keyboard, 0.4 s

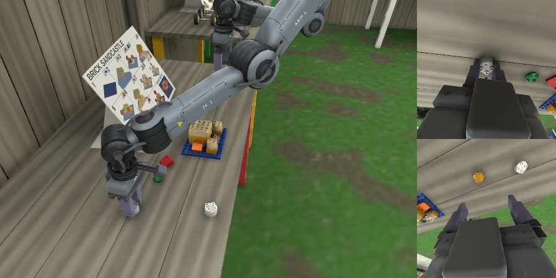R 55 520 1142, 0 100 0, 38 0 93, 94. L -198 639 531, 0 100 0, 26 0 96, 31. Base. Camera 660, 0 62 79, 100 0 0

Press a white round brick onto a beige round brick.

L> r46 x31
